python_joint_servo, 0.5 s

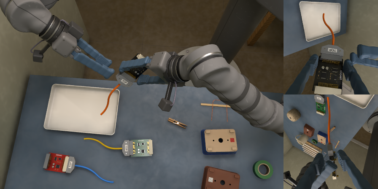R joints 82 21 -60 50 -113 128 7, 621 -85 285, -31 64 -70, -38 -76 -53, 32. L joints 57 22 -43 108 -147 99 60, 568 -29 260, 33 -62 -71, 31 -64 70, 58. Camera 746 211 975, -20 -23 -95, -74 67 -1
right.servo_j([1.433, 0.373, -1.045, 0.880, -1.965, 2.233, 0.114])
right.gripper.move(0.032)
left.servo_j([0.996, 0.388, -0.753, 1.888, -2.566, 1.735, 1.049])
left.gripper.move(0.058)

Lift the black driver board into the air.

right.servo_j([1.416, 0.360, -1.043, 0.884, -1.971, 2.219, 0.149])
left.servo_j([0.997, 0.388, -0.756, 1.892, -2.564, 1.733, 1.061])
left.gripper.move(0.048)
